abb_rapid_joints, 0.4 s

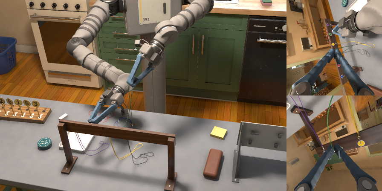R joints 75 37 -90 79 30 -101 -34, 780 -407 1023, 72 -67 -18, 69 68 25, 1. L joints 105 -6 -107 46 137 -41 78, 735 -230 1155, 42 -69 -59, -23 55 -80, 0. Camera 1907 -356 1965, -79 12 -60, 18 98 -5
T_ROB_R: MoveAbsJ [74.8,37.4,-89.6,79.1,29.9,-100.7,-33.9], vmax, fine, tool0;
T_ROB_R: g_MoveTo 1.1;
T_ROB_L: MoveAbsJ [105.2,-5.7,-106.7,46.2,137.4,-40.8,78.5], vmax, fine, tool0;
T_ROB_L: g_MoveTo 0.0;

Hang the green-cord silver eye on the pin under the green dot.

T_ROB_R: MoveAbsJ [74.9,36.3,-89.4,78.0,30.0,-100.8,-34.1], vmax, fine, tool0;
T_ROB_R: g_MoveTo 0.0;
T_ROB_L: MoveAbsJ [105.2,-5.7,-106.6,46.1,137.4,-40.8,78.4], vmax, fine, tool0;
